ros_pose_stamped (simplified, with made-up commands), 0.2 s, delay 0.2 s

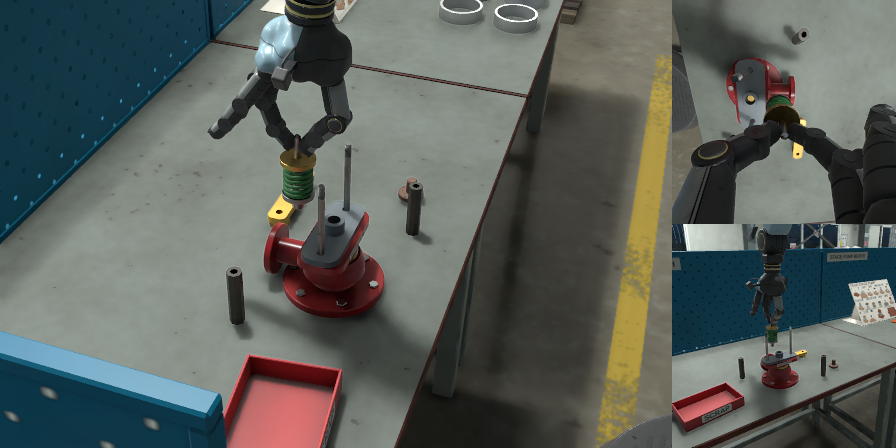R 742 253 238, 10 1 -100, 99 8 10, 4, tips 0 -15 175, 30 103 173, 0 12 177, -30 98 175. Camera 277 1169 881, 32 -72 -61, -91 -42 1
pose: {position: {x: 0.7424, y: 0.2535, z: 0.2383}, orientation: {x: 0.678, y: 0.733, z: 0.035, w: 0.032}}
gripper: {position: 0.0036}
thumb: {thumb_x: 0.0000, thumb_y: -0.0149, thumb_z: 0.1751}
index: {index_x: 0.0303, index_y: 0.1029, index_z: 0.1734}
middle: {middle_x: 0.0000, middle_y: 0.0120, middle_z: 0.1772}
ring: {ring_x: -0.0303, ring_y: 0.0977, ring_z: 0.1749}

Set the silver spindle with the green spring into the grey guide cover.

pose: {position: {x: 0.6893, y: 0.2513, z: 0.2406}, orientation: {x: 0.678, y: 0.734, z: 0.030, w: 0.030}}
gripper: {position: 0.0000}
thumb: {thumb_x: 0.0000, thumb_y: -0.0011, thumb_z: 0.1692}
index: {index_x: 0.0303, index_y: 0.1082, index_z: 0.1694}
middle: {middle_x: 0.0000, middle_y: -0.0089, middle_z: 0.1673}
ring: {ring_x: -0.0303, ring_y: 0.0944, ring_z: 0.1767}
